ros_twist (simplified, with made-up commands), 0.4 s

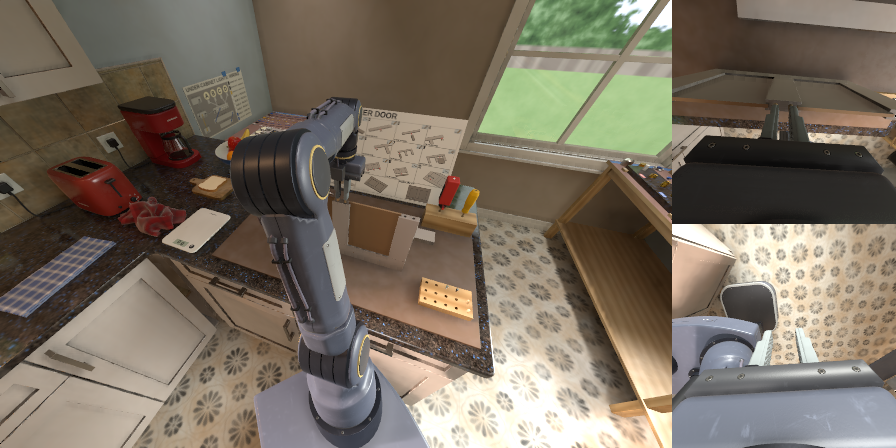R 200 -332 1125, -1 0 -100, 0 -100 0, 32. L 242 544 1194, 2 2 -100, 70 -72 0, 14. Base. Head 65 45. Camera 3 70 1594, 30 65 -70, 91 -42 0

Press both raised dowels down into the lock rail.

right_twist: {linear: {x: 0.002, y: 0.004, z: 0.001}, angular: {x: 0.00, y: 0.00, z: 0.00}}
right_gripper: {position: 0.032}
left_twist: {linear: {x: 0.009, y: -0.003, z: 0.134}, angular: {x: 0.00, y: 0.00, z: 0.00}}
left_gripper: {position: 0.014}
cmd_vel: {linear: {x: 0.000, y: 0.000}, angular: {z: 0.000}}
head: {pan: 0.00, tilt: 0.00}
